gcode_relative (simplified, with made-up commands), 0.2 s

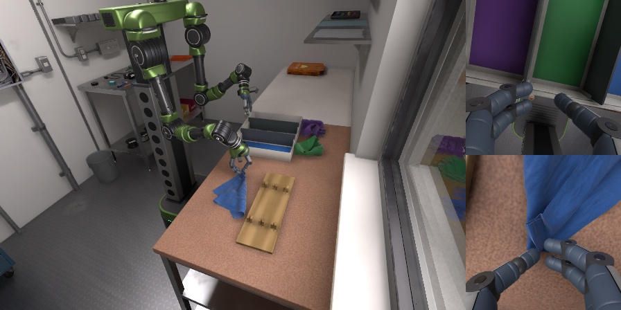R 523 -282 40, 0 0 -100, -87 -50 0, 5, tips 0 -13 143, 12 10 145, -12 9 145. L 402 159 141, 17 -4 -98, 17 -98 7, 26, tips 0 22 146, 12 -21 146, -12 -21 147. Base. Camera 895 -1132 768, -36 74 -57, 92 39 -6

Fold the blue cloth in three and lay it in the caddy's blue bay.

T1 G91 G1 X0.0 Y0.0 Z0.0 A0.0 B0.0 C0.0 S22.2
T1 M100 (thumb) 0.0 -1.0 0.8
T1 M100 (index) 0.0 1.7 0.1
T1 M100 (middle) 0.0 2.2 0.7
T2 G91 G1 X0.0 Y0.0 Z0.0 A0.0 B0.0 C0.0 S25.4
